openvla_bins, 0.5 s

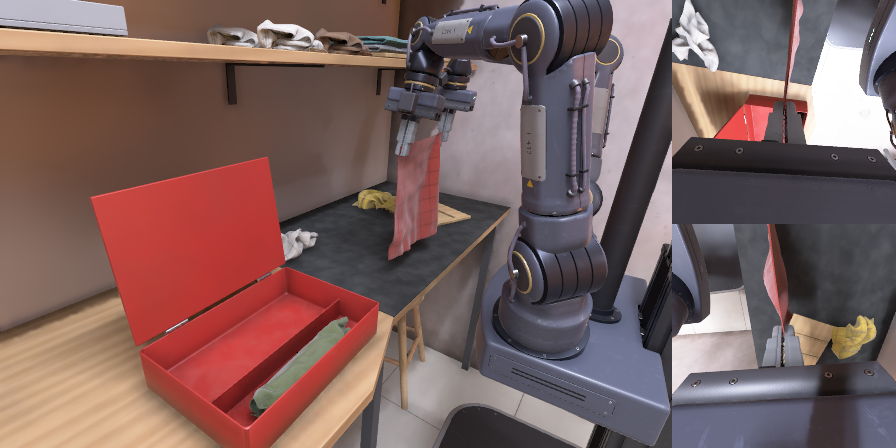R 283 -232 1002, -10 90 42, -82 -31 48, 2. L 142 -157 809, -22 94 26, 81 32 -49, 2. Base. Camera 471, 2 -93 -38

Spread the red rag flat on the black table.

78 120 161 162 109 175 4 77 120 161 165 123 176 13 128 128 128
